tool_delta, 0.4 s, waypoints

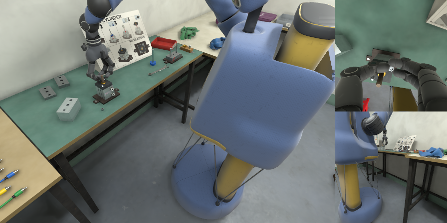R -311 527 787, -1 100 0, 50 0 86, 3, tips 0 -15 159, 15 3 156, -15 16 162. Base. Camera 1420, 3 69 72, 100 -4 0

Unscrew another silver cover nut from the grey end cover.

R497506500501500593510t500497500i500512503m500502499 B500500500
